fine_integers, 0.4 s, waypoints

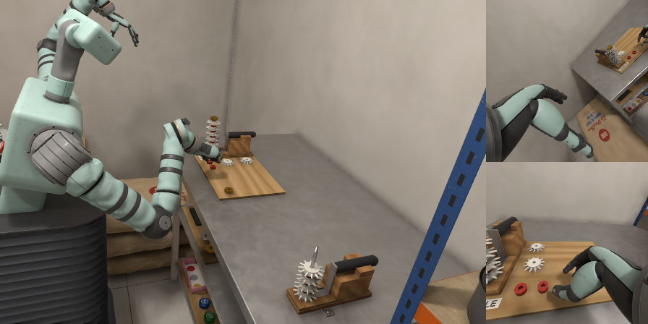R 578 6 63, 33 53 -78, 85 -52 0, 16, tips 13 20 104, 13 59 105, 5 36 62. L 330 454 374, 0 0 -100, -100 0 0, 81, tips 13 10 103, 18 -89 104, 3 -89 105. Base. Camera 175 -1086 619, 39 82 -43, 92 -38 11
57781,559,6295,-23493,-13214,-8272,1551,1270,1958,10403,1304,5906,10513,491,3630,6184,33038,45449,37356,22194,-22214,-9,8060,1271,1028,10333,1784,-8898,10428,340,-8947,10526,0,0,0

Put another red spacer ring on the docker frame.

59399,3869,3277,-23309,-13302,-8253,1580,1280,1924,10409,1290,5914,10509,483,3631,6195,33022,45416,37373,22198,-22219,-8,8060,1270,1027,10333,1784,-8898,10428,340,-8946,10526,-1,7,6
